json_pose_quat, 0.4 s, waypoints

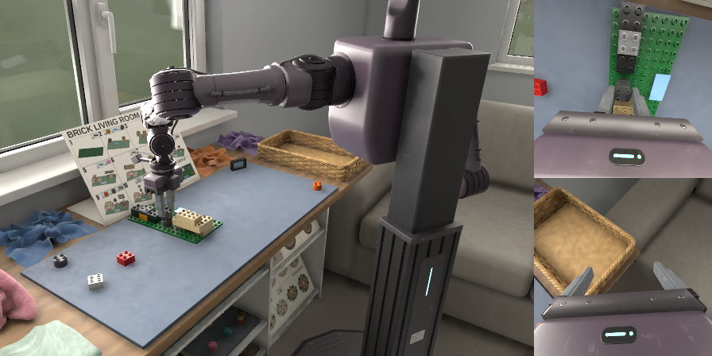R 450 -314 157, 65 -18 -74, -26 -96 1, 110. L 358 503 66, 0 0 -100, 58 -82 0, 30. Base. Camera -782 768 683, 81 -42 -41, -45 -89 3
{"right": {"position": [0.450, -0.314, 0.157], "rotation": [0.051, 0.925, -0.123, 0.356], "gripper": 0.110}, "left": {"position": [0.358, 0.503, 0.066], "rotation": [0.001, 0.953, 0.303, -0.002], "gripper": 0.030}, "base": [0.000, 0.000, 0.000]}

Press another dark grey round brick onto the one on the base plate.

{"left": {"position": [0.357, 0.504, 0.060], "gripper": 0.000}}
